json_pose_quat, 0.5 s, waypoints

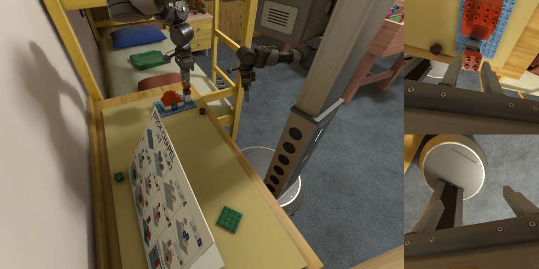R 231 16 21, -12 -14 -98, 67 -74 3, 110. L 375 310 145, 0 0 -100, 97 -24 0, 38. Base. Camera -339 788 665, 54 -43 -72, -64 -77 -1
{"right": {"position": [0.231, 0.016, 0.021], "rotation": [0.044, 0.929, 0.358, -0.079], "gripper": 0.110}, "left": {"position": [0.375, 0.310, 0.145], "rotation": [0.000, -0.787, -0.616, -0.002], "gripper": 0.038}, "base": [0.000, 0.000, 0.000]}

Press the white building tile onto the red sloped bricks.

{"left": {"position": [0.339, 0.391, 0.172], "rotation": [0.000, -0.902, -0.432, -0.001], "gripper": 0.055}}
